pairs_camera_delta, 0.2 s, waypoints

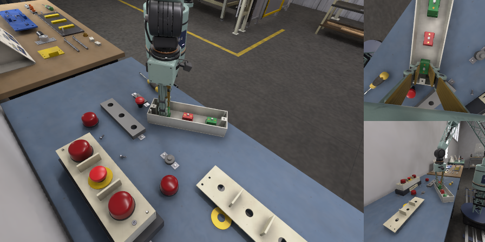R -70 -56 737, -8 64 77, -18 75 -64, 29. Base. Camera 569, 8 -67 -74

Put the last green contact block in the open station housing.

position x=-1 y=+4 z=+3 rotation rx=+0.8 ry=+0.3 rz=-0.1 grip=-11
